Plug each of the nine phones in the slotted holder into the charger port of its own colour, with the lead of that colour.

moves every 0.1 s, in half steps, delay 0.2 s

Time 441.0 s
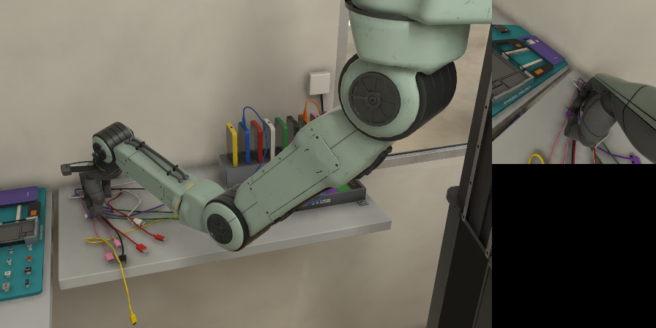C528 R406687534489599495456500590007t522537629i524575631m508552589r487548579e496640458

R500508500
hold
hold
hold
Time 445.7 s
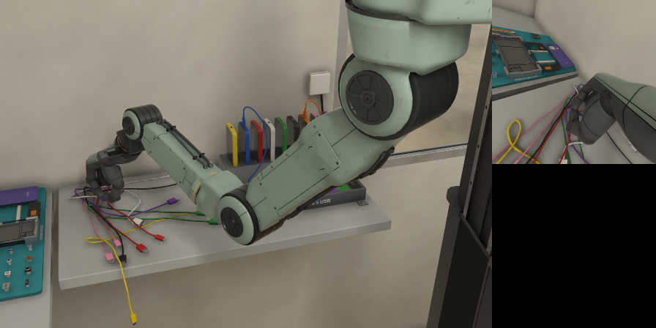C528 R415679538493600493423499564000t522545629i525566631m508554576r487552568e502641464

R539498532517440493500
R536498538519442493500
R532500542521444495500
R527500548523448499500
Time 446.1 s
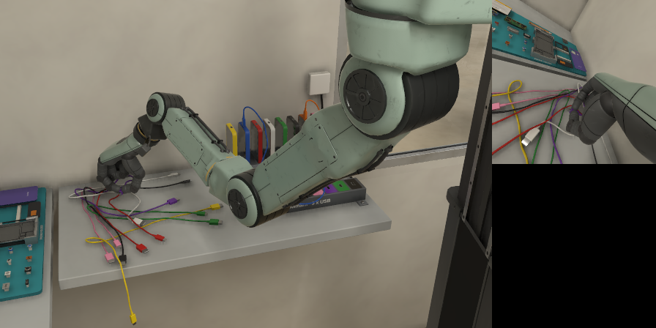C528 R424679545499600504403498523000t522545629i525566631m508554576r487552568e505637472

R523502552524452500500
R517504556524462500500
R512506556521474503500
R504510552519486503500
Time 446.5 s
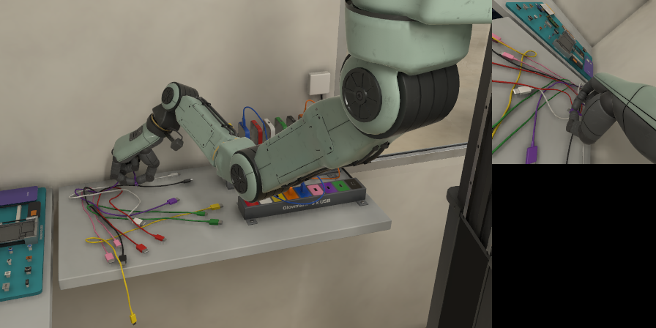C528 R429679557496598521401499485000t522545629i525566631m508554576r487552568e506630481

R500512548517496502500
R495516541511504502500
R495520533509508502500
R496522523507506501500
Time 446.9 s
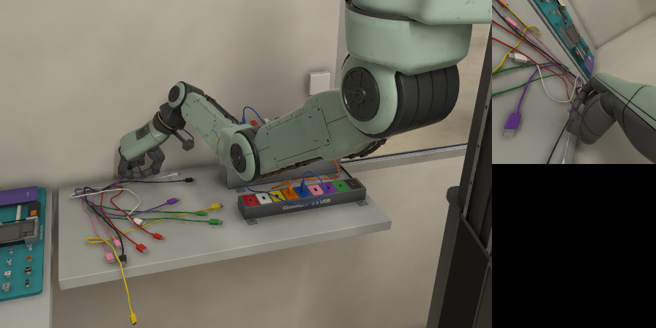C528 R430681569492594533403500476000t522545629i525566631m508554576r487552568e506623488

R498524511504506501500
R499518504
R499514501
R499508501500502500500
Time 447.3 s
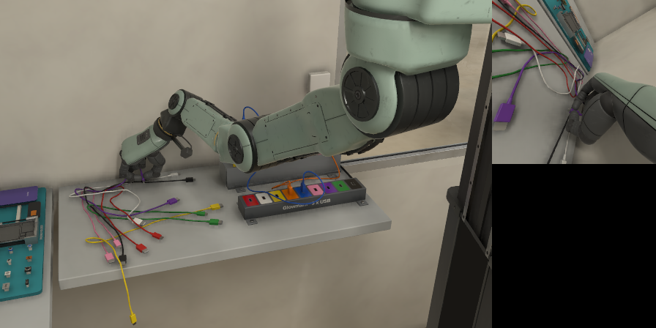C528 R429687574493593536402500481000t522545628i525566631m508554576r487552568e505619490

R500502500
hold
hold
hold
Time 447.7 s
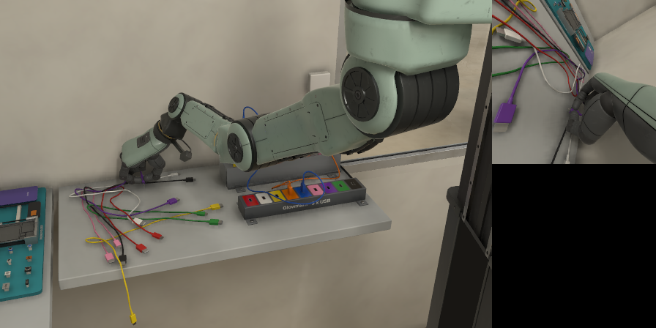C528 R429688574493593536402500482000t522545628i525566631m508554576r487552568e505619490

Rt502512493i502487492m500499501r500499501
Rt501505497i501496496m500499506r500498505
Rt500496499i499506499m500497510r500497508
Rt499493500i497510500m500500509r500499507
R500498500t499492501i498510501m500500508r500499507
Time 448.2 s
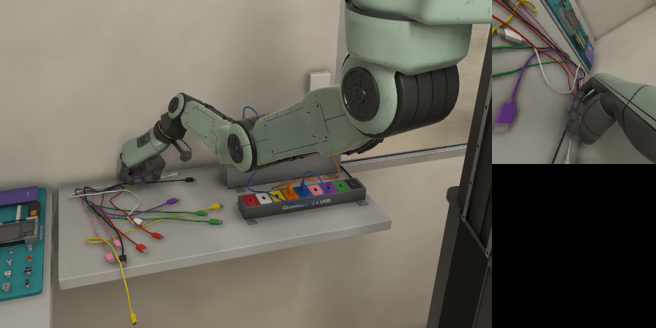C528 R429688574493593536402500482000t523545628i526566630m508553579r487550570e505619490

R500496500i498506500m500501505r500499505
R500492500t500498501i499502500
R501488499
R501478496i500499500
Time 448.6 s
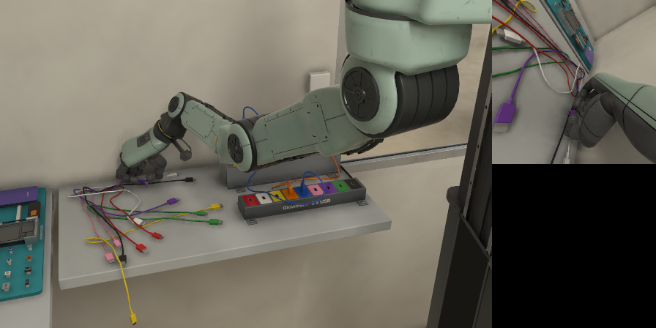C528 R429687574493593536402500482008t522537629i524576630m508553589r487548579e505619490

R501470490
R502462483496500499500
R506458476490502499500
R505460467479504497500
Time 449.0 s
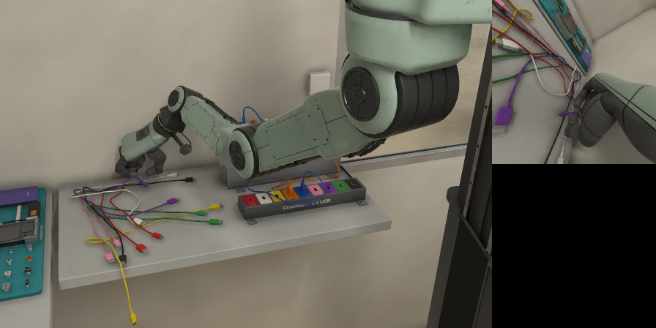C528 R429682572493593536402500482008t522537629i524576631m508553589r487548580e506622488

R506472460467504495500
R505484459458504493500
R505498461451506492500
R504504469457506494500
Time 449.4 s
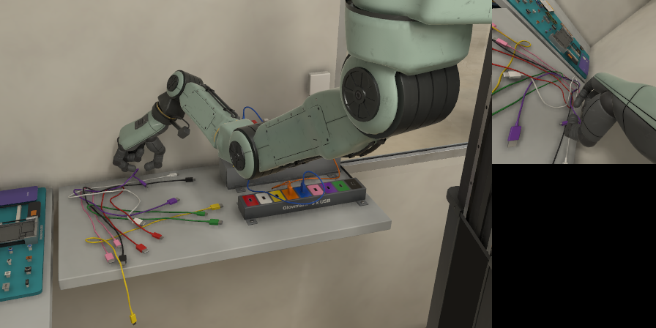C528 R431675564496598518401499484008t522537629i524575630m508553589r487548580e506622488

R504508474467504495500
R503510484481502497500
R501506493493502499500
hold
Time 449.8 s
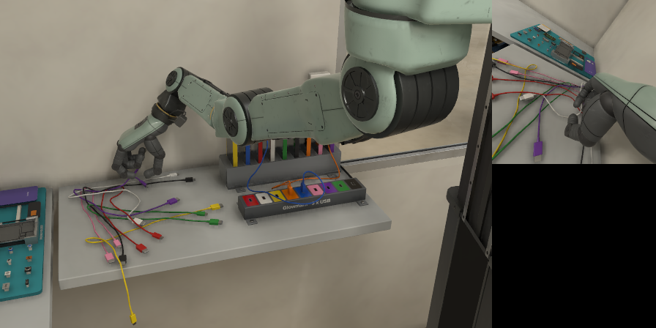C528 R432676556501599490401500488008t522537629i524575630m508553589r487548580e503608496

R500502500
hold
hold
hold
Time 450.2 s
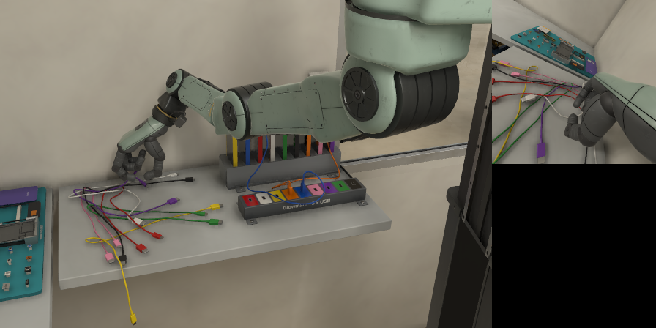C528 R432677555501599488401500489008t522537629i524575630m508553589r487548580e502606497

R498504496500504500500
R500510492500510500500t501503499i501497499m500500499r500500499
R499518486500516500500t500501500i500499500m499500500r500501500
R498524482500520500500t500502499i500498499
R497530479500522500500t501505498i501494498m500500497r500500497
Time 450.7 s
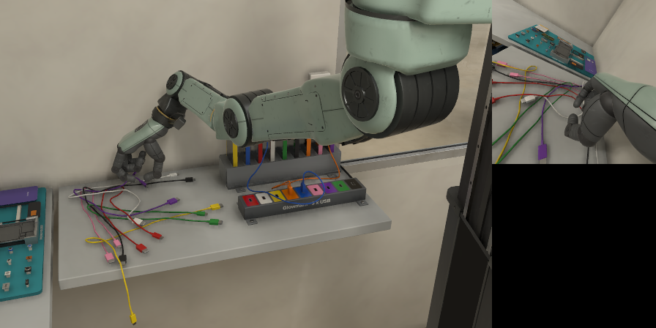C528 R432678555501599488400500492007t522538629i524575630m508553589r487548580e503611495

R497534479500524500500t500499500i500500501m500500501r500499500
R498534482500520500500t500499501
R498532487500514500500m500500502r500500502
R498528493500508500500
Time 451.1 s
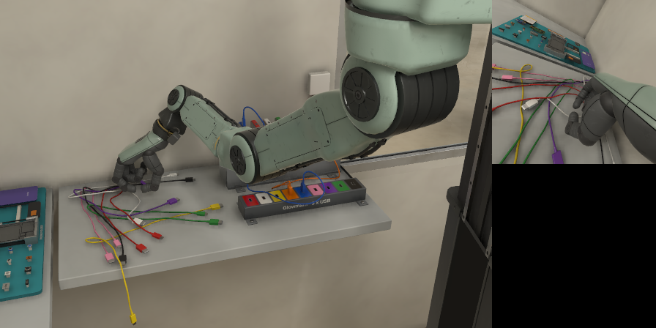C528 R431685550499599488400500509001t523541628i525571629m508553587r487548578e506625486

R498522496500506500500i500501500
R500514497
R501508499
hold
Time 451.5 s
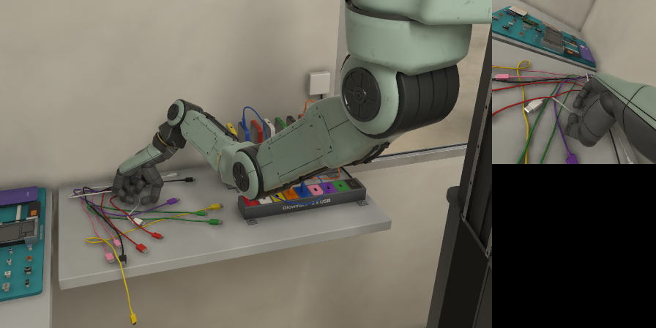C528 R431691548498599488402500517005t522539629i524574631m508553590r487548580e507630482

hold
Rt500502500i500498500
Rt500505500i500495500
hold
Rt500504500i501495500
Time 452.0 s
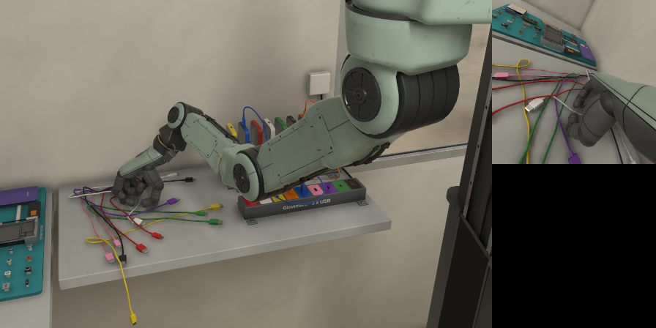C528 R431692548498599488402500518005t522539629i524574631m508553590r487548580e508630482

Rt500503500i501494500
Rt500503500
Rt500503500i501495500
Rt500504500i501495499
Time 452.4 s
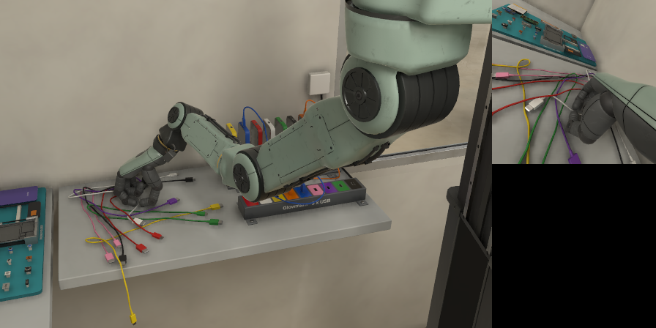C528 R431692548498599488402500518000t522544629i525568631m508552589r487548580e508630482

Rt500504500i501495499
Rt500504499i500495498
Rt500501499i500498499
Rt500505496i500494496m500500498r500500498
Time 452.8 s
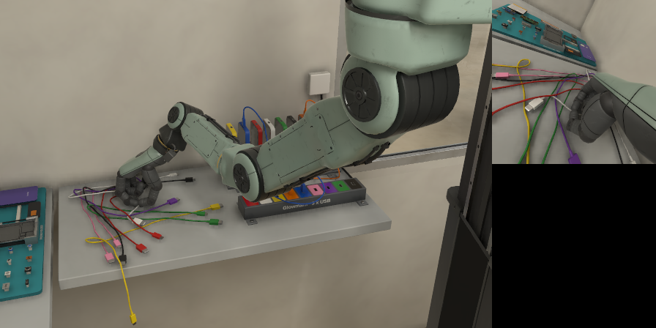C528 R431692548498599488402500518000t523547630i526564632m508552589r487548580e508630482

Rt501509495i502491494m500500496r500500496
R500502500t500506496i501494496
Rm500500496r500500496
Rt500506497m500500496r500500497
Rm500500496r500500497
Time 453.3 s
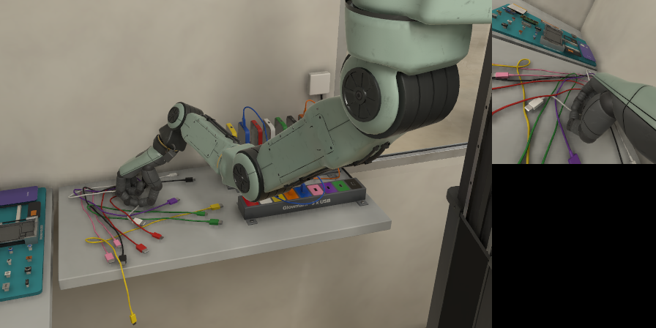C528 R431692548498599488402500518000t523547629i525563631m508553586r487548576e507630482

Rm500500496r500500497
Rm500500496r500501497
Rr500501497
Rm500500497r500501497
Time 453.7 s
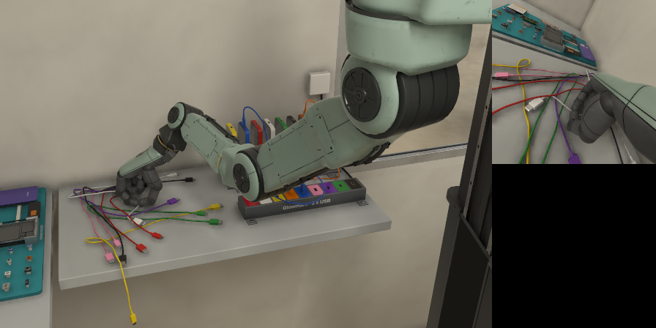C528 R431692548498599488402500518000t522547629i525563631m508553581r487548572e507630482

Rm500501497
Rr500501498
R500496500r500502499
R500494500
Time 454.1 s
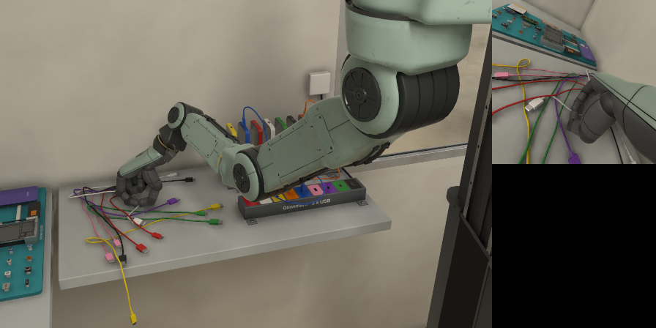C528 R431692548498599488402500518000t522547629i525563631m508553577r487550569e507630482

R500490500r499501499
R501488499
R503488500t501507497
R501490501i502493496
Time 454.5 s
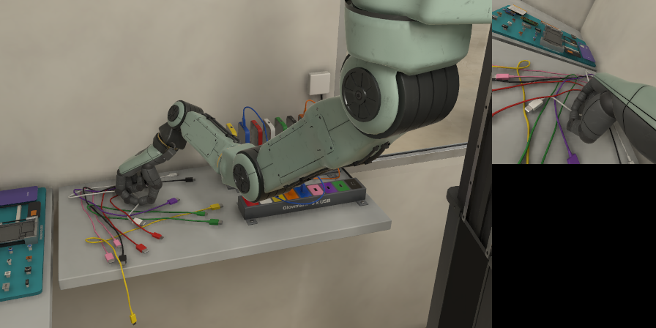C528 R431690548498599488402500518000t522547629i525563631m508554576r486552568e508630482

hold
R500498500
Rt500508496
Ri500492496
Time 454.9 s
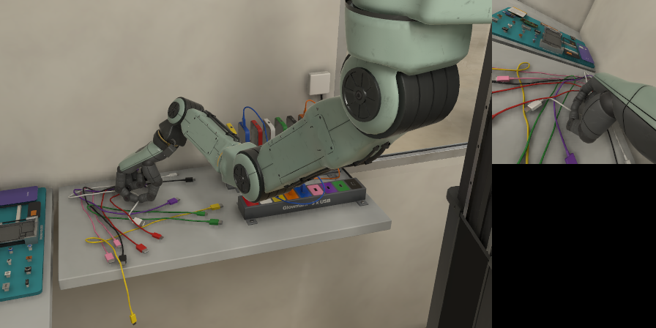C528 R431689548498599488402500518000t523547629i526563631m508554576r486551567e508631482

Ri500492495
hold
hold
R503494500500498500500t501509495i502491495
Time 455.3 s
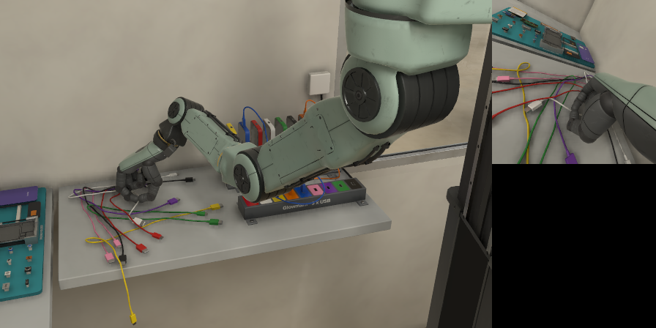C528 R431689548498599488402500518000t522547629i525563631m508554576r486551567e508631482

R509486502500494500500
R514476505500490500500
R520466504500486500500
R525454508499480501500t501510495
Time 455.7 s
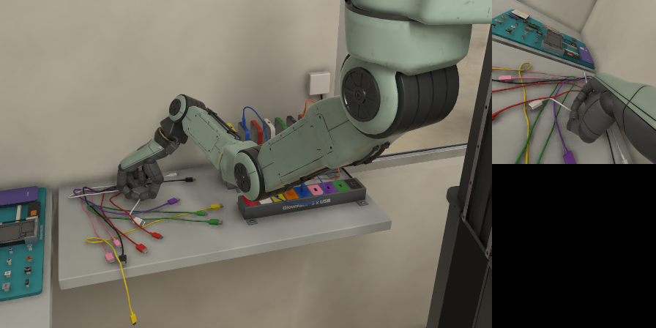C528 R432687549499599488401500515000t523547629i526563631m508554576r486551567e508630482

R527448508499476501500t501510494i502490493
R523444504499478499500t501512494i502489493
R516440501499480499500t500512493i500488492
R505440494499484499500
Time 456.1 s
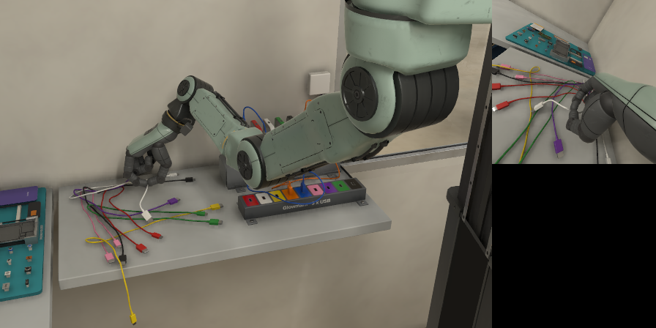C528 R438676550499599488400499499000t525547629i530562631m508554576r486551567e509626487

R498442490499490499500
R492450488
R489460488500498500500
R491472489
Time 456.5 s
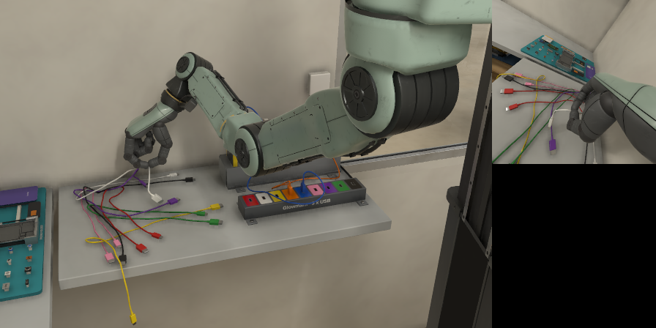C528 R439663549501599488401500489000t523548629i526563631m508554576r486551567e508622490

R495482493
R497492497
hold
hold
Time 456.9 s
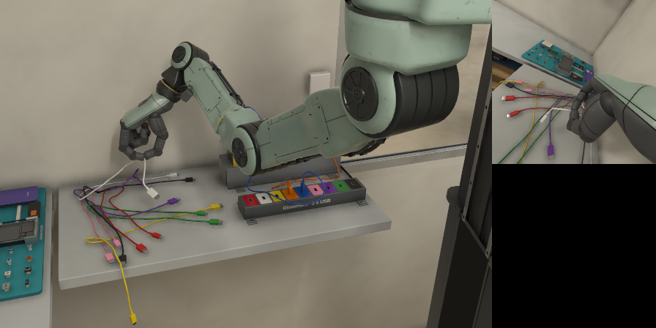C528 R437658547501599488401500489000t523548629i526563631m508554576r486551567e507621490

hold
hold
hold
hold
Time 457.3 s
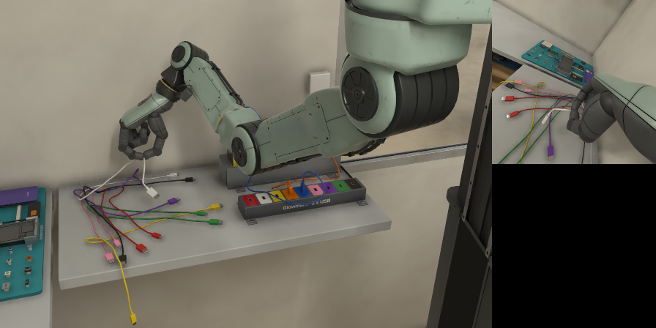C528 R437658547501599488401500489000t523548629i526563631m508554576r486551567e507621490

hold
hold
hold
hold
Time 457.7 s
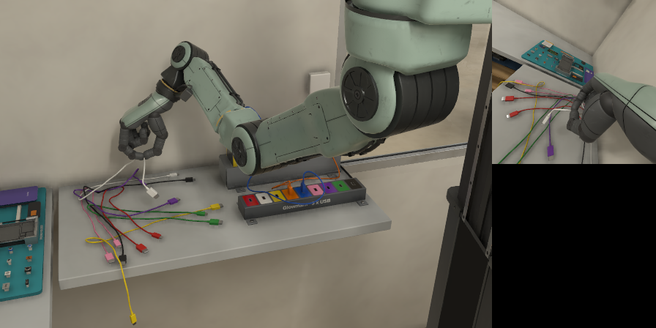C528 R437658547501599488401500489000t523548629i526563631m508554576r486551567e507621490

hold
hold
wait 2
R494498492
R486496485500498500500
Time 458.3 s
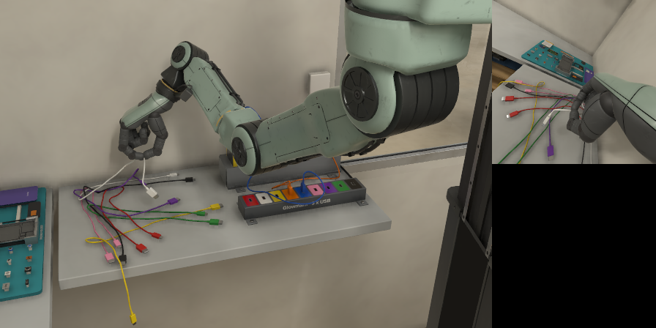C528 R437658547501599488401500489000t523548629i526563631m508554576r486551567e507621490

R473494476500496500500
R461492465500496500500
R448492453500494500500
R440492444500492500500
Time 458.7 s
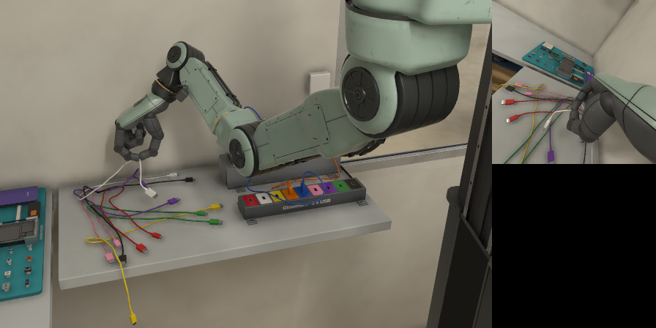C528 R434657544501599488401500487000t523548629i526563631m508554576r486551567e505621488

R437492439500492500500
R438496437500492500500
R440502436499490501500
R444508434499488501500
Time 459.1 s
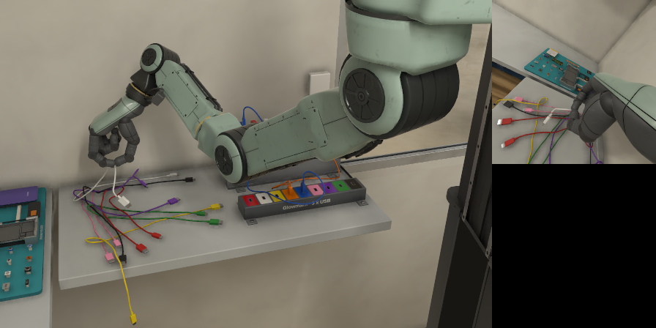C528 R421656532502599488402500482000t523548629i526563631m508554576r486551567e498622483

R448516435500486500500
R454524438499486501500
R461532447499488504500
R469538459499492507500
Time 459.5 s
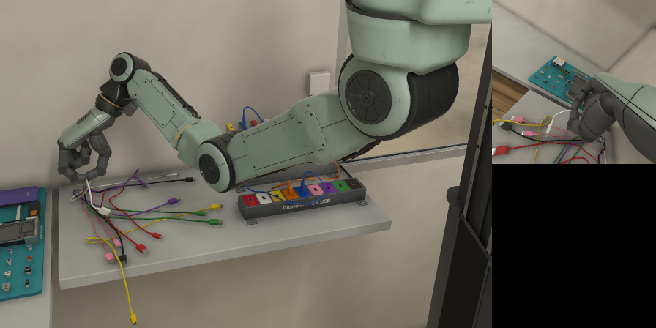C528 R409657518504599488404500473000t523548629i526563631m508554576r486551567e491622477

R479546473496494507500
R486554485498494509500
R491556492496496510500
R496554496496498510500
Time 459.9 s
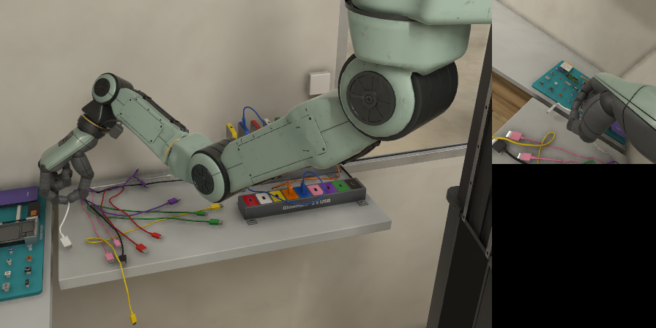C528 R401666508501599487406496466000t523548629i526563631m508554576r486551567e489624473

R497550500496498510500
R499546501496500510500
R500542503496500510500
R500540503498500509500
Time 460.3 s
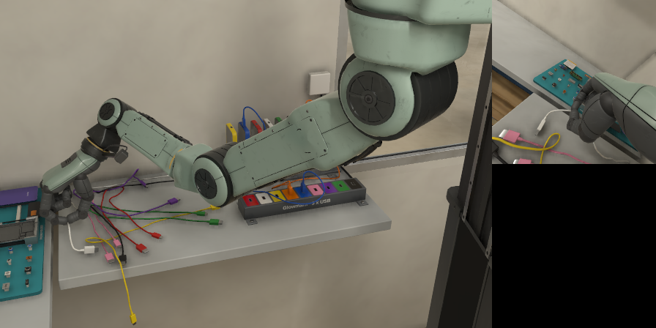C528 R399678507494599484408489463000t523548629i526563631m508554576r486551567e490626472

R500532503498500509500
R501526501499500507500
R501518501499500504500
R500512500
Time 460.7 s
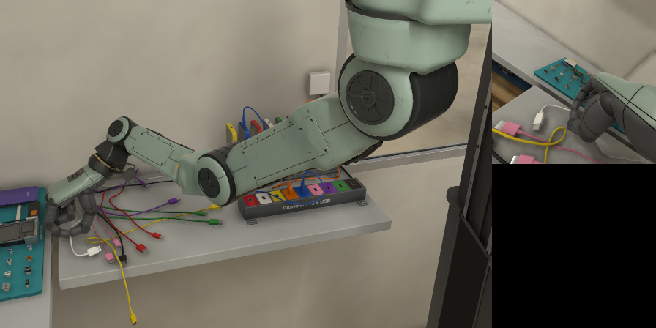C528 R399687508488597481409481464000t523548629i526563631m508554576r486551567e492627473

hold
R500500500
hold
hold
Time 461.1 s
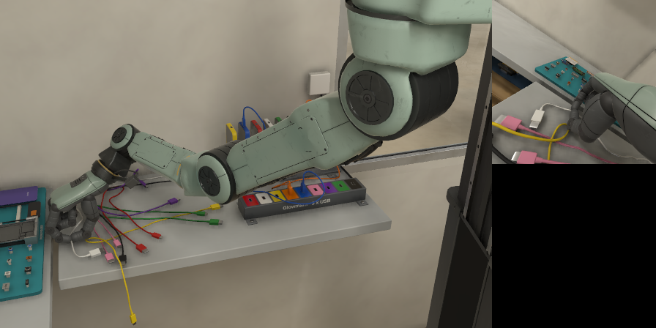C528 R399690508486597481409479464000t523548629i526563631m508554576r486551567e492626474

hold
hold
hold
Rt501507495i501493495m500500503r501499503
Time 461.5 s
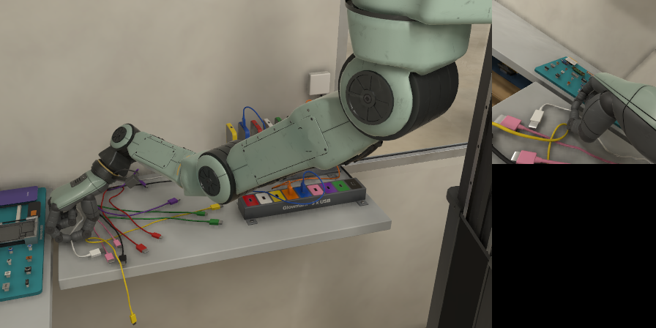C528 R399690508486597481409480464000t523548629i526563631m508554576r486551567e492626474

R501498499t500498498i499503498m500498508r501499506
Rt500492499i498510499m500500509r501497511
R500498500t500491500i498511500m500500507r500498509
R500494500t500492501i499509501m500501505r500499506
R503488500500504500500t500497501r500500503
R506484500500508500500i500501500m500500502
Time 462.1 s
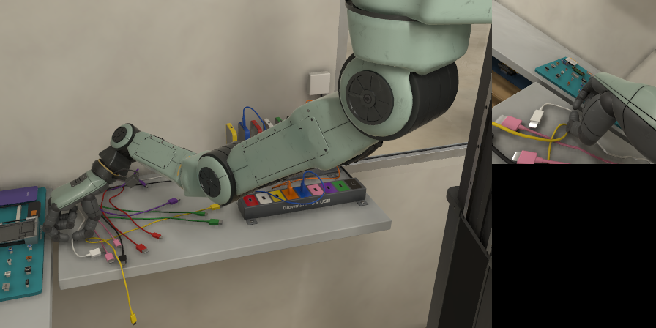C528 R399689508486597481409480464001t523542628i524571630m508553585r487548577e492626474

R513480501499518499500m500500502
R520478502497526497500i500499500
R526480501496532499500
R528482501497538497500
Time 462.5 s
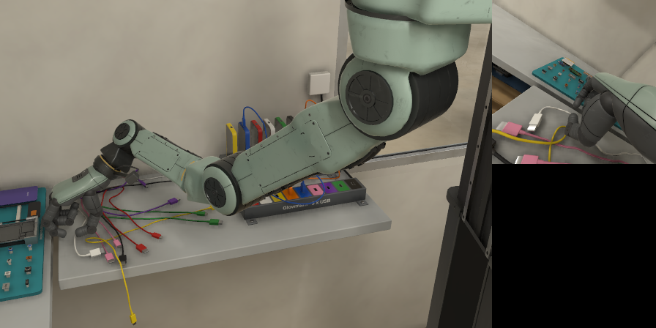C528 R400686508485597482406480471006t522539629i524575631m508553588r487548580e495632470

R533484500497542497500
R535486499496548496500m500499501
R541492499496554496500
R545494500496558496500
